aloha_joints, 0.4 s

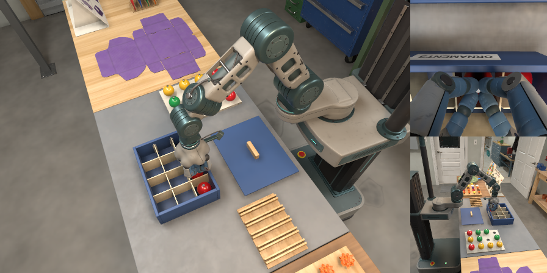R joints 2 -9 25 111 0 45 -43, 592 36 76, 0 0 -100, 65 76 0, 6, tips 0 -13 157, 12 0 157, 0 12 158, -14 0 158. Torso joints 580. Base. Camera 662 509 931, -14 -56 -82, -94 33 -7
[0.041, -0.156, 0.428, 1.933, -0.002, 0.783, -0.746, 0.04, 0.000, -0.013, 0.157, 0.012, 0.000, 0.157, 0.000, 0.012, 0.158, -0.014, 0.000, 0.158, 0.580, 0.000, 0.000, 0.000]

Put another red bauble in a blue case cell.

[0.042, -0.156, 0.438, 1.938, -0.002, 0.764, -0.747, 0.00, 0.000, -0.011, 0.156, 0.010, 0.000, 0.156, 0.000, 0.009, 0.156, -0.011, 0.000, 0.157, 0.580, 0.000, 0.000, 0.000]
